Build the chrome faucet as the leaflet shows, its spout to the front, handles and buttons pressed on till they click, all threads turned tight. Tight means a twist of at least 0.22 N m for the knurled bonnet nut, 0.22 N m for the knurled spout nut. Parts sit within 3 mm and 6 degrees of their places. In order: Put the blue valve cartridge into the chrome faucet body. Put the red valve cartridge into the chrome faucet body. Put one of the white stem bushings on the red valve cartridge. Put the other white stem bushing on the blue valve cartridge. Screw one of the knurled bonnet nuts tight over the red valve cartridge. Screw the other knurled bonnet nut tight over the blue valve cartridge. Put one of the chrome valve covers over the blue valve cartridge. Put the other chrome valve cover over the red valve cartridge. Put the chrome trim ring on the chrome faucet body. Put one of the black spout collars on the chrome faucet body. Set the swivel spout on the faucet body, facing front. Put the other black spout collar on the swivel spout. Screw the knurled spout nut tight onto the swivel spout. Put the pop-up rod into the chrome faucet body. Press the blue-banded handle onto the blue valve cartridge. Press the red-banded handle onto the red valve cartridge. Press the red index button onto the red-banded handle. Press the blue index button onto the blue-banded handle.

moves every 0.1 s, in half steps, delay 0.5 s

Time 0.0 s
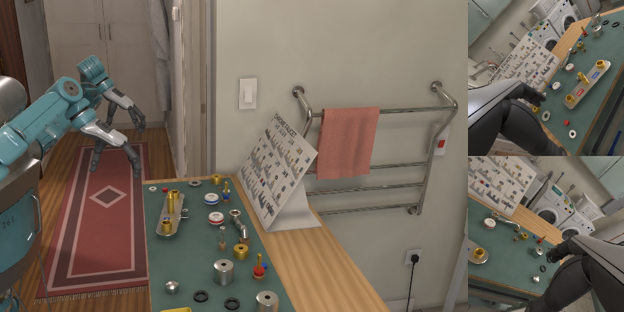C524 R430626509500600500599500485096t515488623i521606624m504606625e379600448 L414634608500600500401500515096t515512623i521394624m504394625e365627666

hold
R500498500 L500498500
R498490500e500494502 L498490500e502494500
R498480502e498488502 L498480500e502486498
R498470502e496478504 L498472500e502478498
R498464500e494472503 L498464500e500470498
R498456500500500498500e491466505 L498456500e500464498
R498450500e491464507 L498450500500500498500e504462496
R500450500e491460507 L500452500e502460496
R500454500e489458507 L500456500e496456498
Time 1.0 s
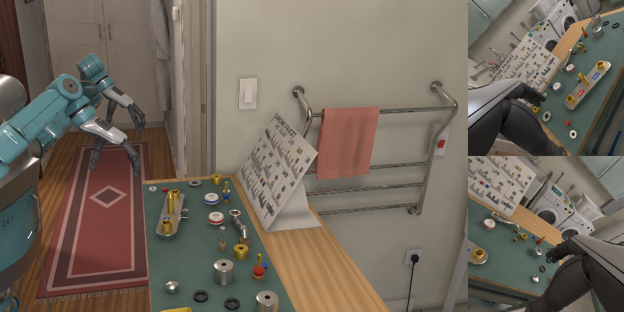C524 R430623509500600500599500485096t515488623i521606624m504606625e379598448 L413631608500600500401500515096t515512623i521394624m504394625e366624666

R500460500e489460505 L500458500e496458498
R500460500e491462505 L500458500e498460498
R500458500e491460505 L500458500e496458498
R500456500e489458505 L500456500e496456498
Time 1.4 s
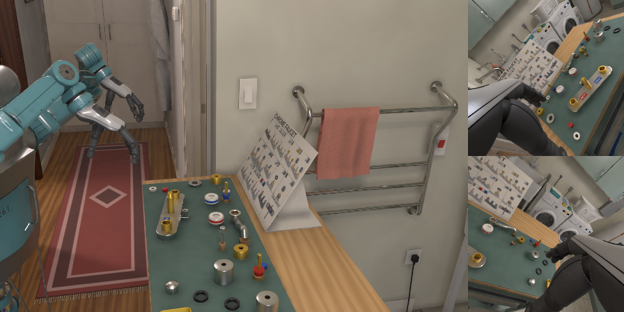C524 R430613509501600500599499485096t515488623i521606624m504606625e377590450 L413621608501600500401501515096t515512623i521394624m504394625e367616665

R500458500e489458505 L500458500e496458498
R500458500e491458507 L500458500e498460498
R500458500e491460505 L502458500e498460498
R500460500e493462505 L500460500e498460498
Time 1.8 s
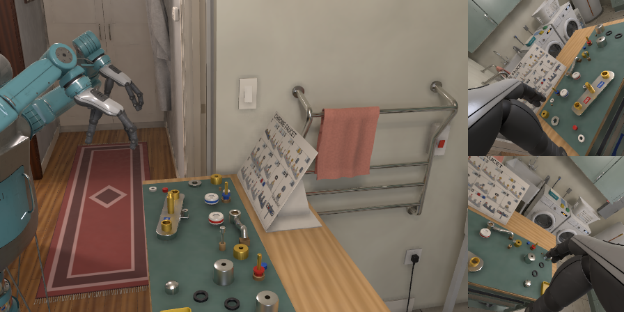C524 R430604509501600500599499485096t515488623i521606624m504606625e375581451 L413612608501600500401501515096t515512623i521394624m504394625e366607665

R500458500e493460505 L500458500e498460498
R502454500e491456507 L500456500e498458498
R502460500e491458505 L500460500e496460498
R500464500e494462503 L500464500e498462498
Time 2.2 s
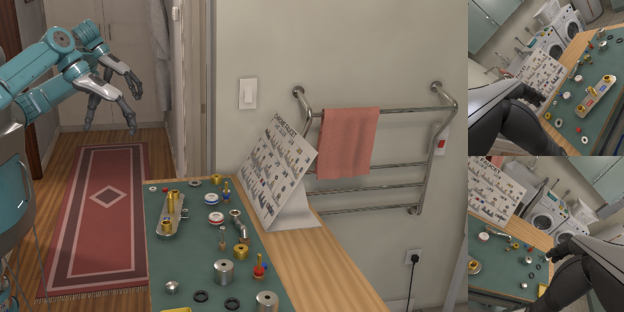C524 R429595509501600500599499485096t515488623i521606624m504606625e373573452 L413603608501600500401501515096t515512623i521394624m504394625e365598664

R500462500e494460503 L502460500e500460498
R500456500e493456505 L502456500e500458496
R500456500e493458505 L500454500e500458496
R502460500e495460506 L500460500e500460498
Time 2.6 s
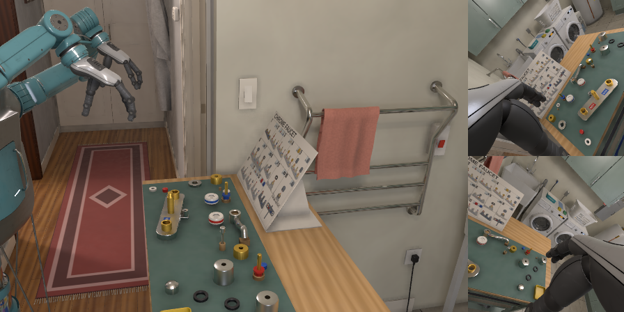C524 R430586509501600500599499485096t515488623i521606624m504606625e371564453 L413594608501600500401501515096t515512623i521394624m504394625e365590664

R502458500e495458506 L500458500e500460498
R502456498e493456505 L502456500e502458496
R500458498e495460506 L500458500e502460496
R500464500e498464504 L500462500e502464496
